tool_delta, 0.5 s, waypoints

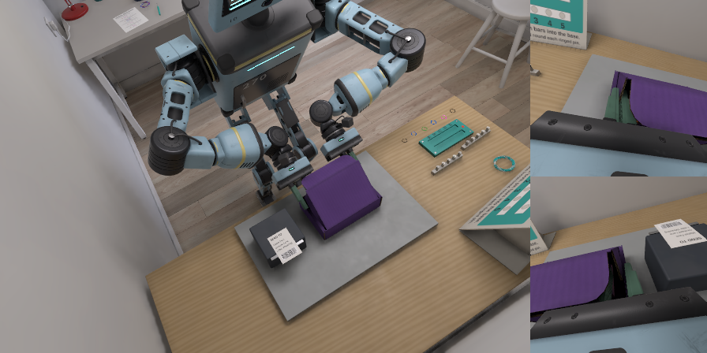R -22 881 487, 43 43 -80, -88 -2 -48, 22. L 128 876 571, 44 43 -79, -87 0 -49, 2. Base. Camera 975, -14 82 55, 99 17 0

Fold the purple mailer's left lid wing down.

R501500481500500500500 L498500501500499500498 B501500500
